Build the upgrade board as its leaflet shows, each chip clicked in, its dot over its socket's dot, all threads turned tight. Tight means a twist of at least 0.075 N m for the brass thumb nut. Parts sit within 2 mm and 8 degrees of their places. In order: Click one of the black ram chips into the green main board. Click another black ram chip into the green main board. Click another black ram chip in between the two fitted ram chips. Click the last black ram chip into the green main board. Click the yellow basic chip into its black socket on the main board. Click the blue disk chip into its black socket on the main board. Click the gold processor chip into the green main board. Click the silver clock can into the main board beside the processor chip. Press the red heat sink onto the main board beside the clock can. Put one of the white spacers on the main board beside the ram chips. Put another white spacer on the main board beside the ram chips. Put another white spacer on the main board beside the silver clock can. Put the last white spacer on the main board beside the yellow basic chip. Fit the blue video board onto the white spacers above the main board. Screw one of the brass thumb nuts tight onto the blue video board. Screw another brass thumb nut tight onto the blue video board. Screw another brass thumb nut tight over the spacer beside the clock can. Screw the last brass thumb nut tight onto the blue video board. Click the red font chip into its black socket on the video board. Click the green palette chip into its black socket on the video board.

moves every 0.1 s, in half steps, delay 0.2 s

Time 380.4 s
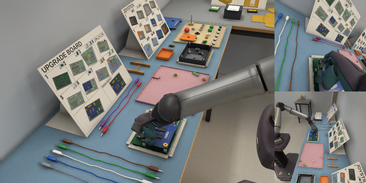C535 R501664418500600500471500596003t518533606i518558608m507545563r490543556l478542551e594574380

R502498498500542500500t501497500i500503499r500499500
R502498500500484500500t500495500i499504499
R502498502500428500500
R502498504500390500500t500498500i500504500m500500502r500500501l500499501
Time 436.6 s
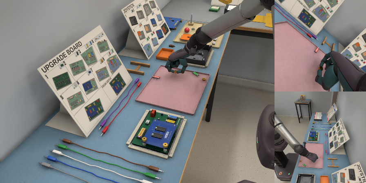C535 R540661526500600501405500531004t518533606i518559608m506545563r490542557l478541551e609556466

R458464372498458500500m500500499r500502499l500501499
R458472368498456500500
R456478364498454500500
R456484364500454500500
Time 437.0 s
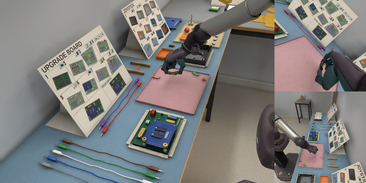C535 R533656506500600500400500508004t518533606i518559608m506545563r490543556l478542551e612553458

R458488364500454500500
R458492364500454500500
R457494362498454500500
R457498362498454500500
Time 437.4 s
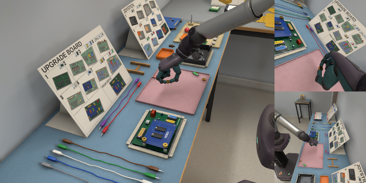C535 R526654486501600501401501486004t518533606i518559608m506545562r490543556l478542550e612551454

R458504364498456500500
R456508364500456500500e467506490
R458512368500456500500
R460518376500458500500
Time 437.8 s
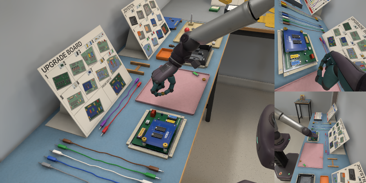C535 R518655462501600501409501458004t518533606i519559608m506545562r490543556l478542550e609552452

R467524396498464502500
R475530421498474502500
R485532449498482502500
R492528472
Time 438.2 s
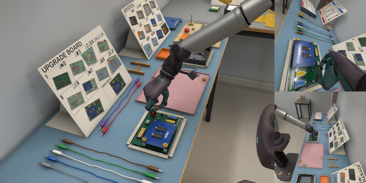C535 R512659445500600500419501442004t518533606i519559608m506545562r490543556l478542550e603554452

R499520490
R502510498
hold
hold
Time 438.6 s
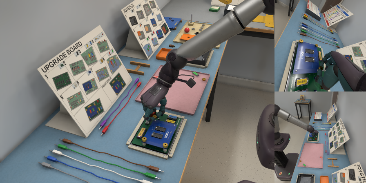C535 R511662443500600500421500439004t518533606i519559608m506545562r490543556l478542550e599556454

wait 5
R502498502
hold
hold
R502500502
R502502504
hold
R502502504
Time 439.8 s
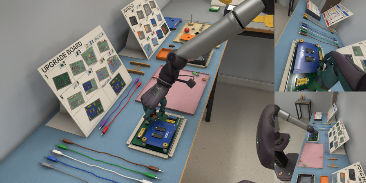C535 R511662443500600500421500439004t518533606i519559608m506545562r490543556l478542550e599556454

R502502502
R502502502
R502502500
R502502500
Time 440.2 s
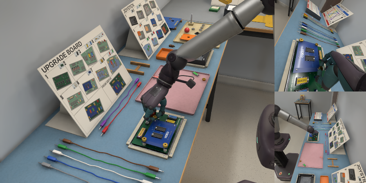C535 R511663444500600500421500439004t518533606i518559608m506545562r490543556l478542550e599556455

R502504500
hold
hold
R502502502t499502499i501494498
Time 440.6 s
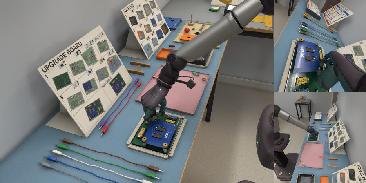C535 R511664443500600500421500439004t519533606i518559608m506545562r490543556l478542550e599556455

hold
R502500502
hold
hold
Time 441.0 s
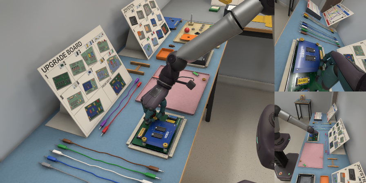C535 R511664443500600500421500439004t518533606i519559608m506545562r490543556l478542550e599556455

Rt499504497i501493496
Rt499505497i501492496
R502498504500510500500
R502498504500530500500
R502498504500554500500
R504498506500574500500
R504500506502584500500
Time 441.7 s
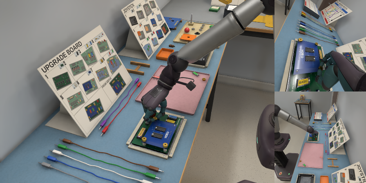C535 R511664443500600500414500450003t518533606i518559608m506545562r490543556l478542550e600555453

R504500506502584500500
R504498504500576500500
R504498504500566502500e502494406
R504498504500560502500
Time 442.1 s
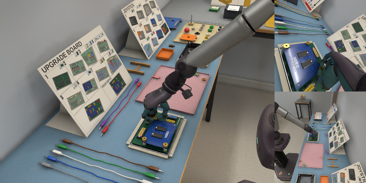C535 R512664444501600500400501497003t518534605i518559608m506545562r490543556l478542550e602552439

R504498504500556502500e496506396
R504500502500558500500e493512384
R504500502500560500500
R504498500502564500500e492530370
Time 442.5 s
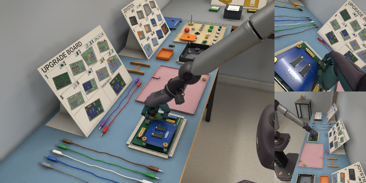C535 R512664444501600500404501529003t518534605i518559608m506545562r490543556l478542550e601552423

R504498500502568500500
R504498502502578500500e487556359
R504498502502598500500
R504496500502618502500
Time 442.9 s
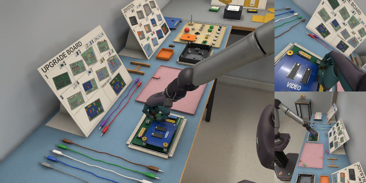C535 R512664444501600499419501558003t517534605i518559608m506545562r490543556l478542550e600558403

R504496498502630502500
R504496498502626502500t500502499i501496498
R502498498502610500500t500500499i500499500
Rt500498500i500502500
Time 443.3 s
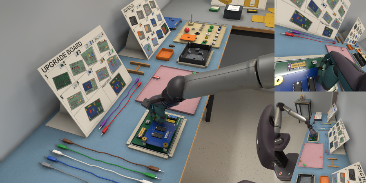C535 R512664444500600500472500596003t517534606i518558608m506545562r490543556l478542550e594576379

R502500500500514498500t500496500i499504499
R502500502498456498500t500496500i499504499
R502500504498406498500
R502500504498378500500i500503500m500499504r500499502l500499501
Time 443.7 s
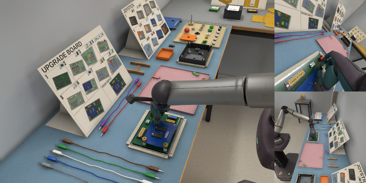C535 R512664444500600501492499600008t517530606i518562608m506545562r490543556l478542550e590581376

R502502504498368500500t501500500m500498507r500498506l501498505
R502502502500372502500m500498508r500498504l501498504
R500498500500394502500m500500506r500497504l501498506
R500494498500416504500m500501505r500498504l500500503e523436643
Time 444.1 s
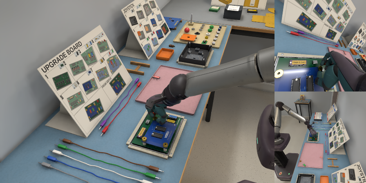C535 R512665444502600499431502572010t517529606i518565608m506543569r490541560l478540554e598563394

R500494498500434502500l500500503
R500494498500442502500l500500502
R500496502498446502500m500500501r500500502l501499502e511476616
R500494502498446502500
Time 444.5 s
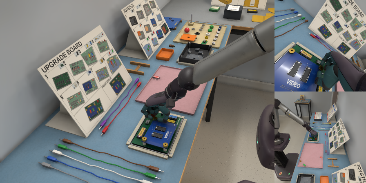C535 R512665444501600501407501537010t517529606i518565608m506544573r490539564l478540558e601554416

R502496502498446502500
R500494500500446502500r500501501e508496604
R500494500500446502500
R500494500500446502500e501506578
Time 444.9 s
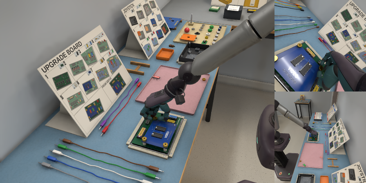C535 R512664444501600501400501504010t517529606i518565608m506543574r490540565l479539559e602552434

R502498500498438500500
R500498500498418500500
R500498500498394500500t500504500i500495500
R498496500498374502500t500505500e460544601
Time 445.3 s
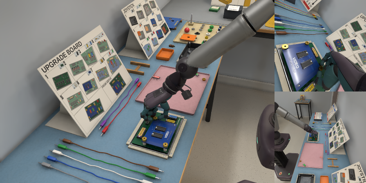C535 R512664444501600501403501474010t517529606i518565608m506543574r490540566l479539559e602553447

R500496500498362502500i500495500
R500496500498354502500t500498500i501495500
R502498500498354500500i501495500
R502500500500370498500i501495500
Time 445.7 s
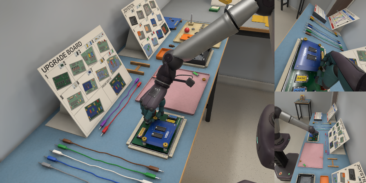C535 R511664443500600501454500411006t518530607i518559608m506543574r490540566l479539559e595561462

R504502502500396498500t500502499i500499499
R504502502500452498500t500505498i500497497m500500499r500500498l500500499
R504500504500512498500t501507497i501495496m500500497r500500497l500500497
R504500504500572500500i501493496l501500497
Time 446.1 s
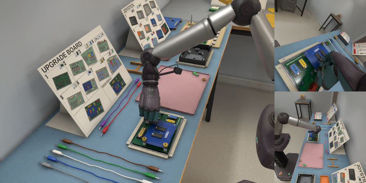C535 R511664443500600500503500400004t518532606i518558608m506544573r490540565l479539559e584570468

R504498504500612500500t500506498i501492496m500500497r500500497
R504500504500636500500t500505498m500500497r500500497l501501497e579428445
R506500504500646500500m500500497
R506500504500644500500m500500497r500500497
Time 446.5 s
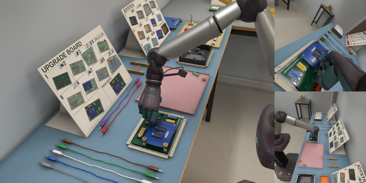C535 R511664443500600500457500410003t517533606i518558608m506544570r491540562l480539556e592563465

R508500503502638500500m500500497r500500497l500500498
R508500503502620500500
R508500501502594502500m500500497r499501498l500500498
R506500500500574502500
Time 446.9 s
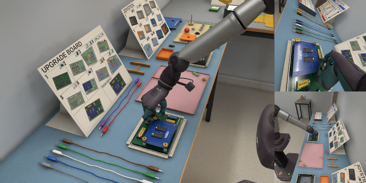C535 R511664444501600500404501471003t517533606i518559608m507544566r491540558l479540553e601554450

R506500500500562502500
R506500500500558500500m500501498r500501499l500501499e499494412
R506502500500556500500
R506502500500556500500
